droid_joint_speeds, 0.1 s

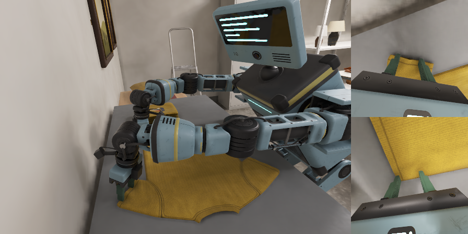R joints 133 11 -97 50 -83 87 -142, 689 -113 15, 5 1 -100, -1 100 1, 49. L joints 129 8 -87 24 90 -82 -15, 764 190 16, 18 -10 -98, -51 -86 -1, 49. Torso joints 251. Base. Camera 675 707 483, -16 -90 -41, -98 20 -6

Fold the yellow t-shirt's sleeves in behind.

[0.01, 0.00, -0.02, 0.03, -0.02, 0.00, 0.02, 0.60, -0.01, 0.09, 0.00, 0.18, -0.01, 0.02, 0.09, 0.60, 0.000, 0.000, 0.000, 0.00]
